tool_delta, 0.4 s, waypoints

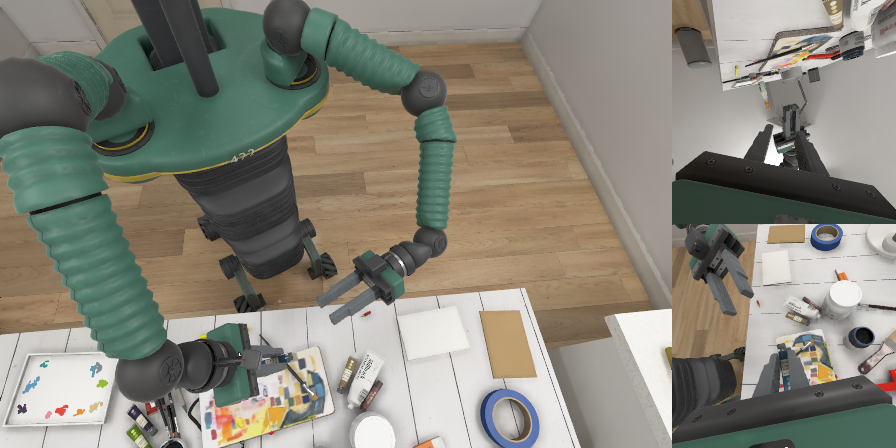R -86 680 56, 46 88 11, 30 -3 -95, 15. L 11 670 150, -83 -1 -56, 51 -45 -74, 38. Base. Camera 1590, 3 89 45, 100 -3 0

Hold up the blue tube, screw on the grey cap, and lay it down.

R519498521482510529498 L486496408501499477507 B500500500
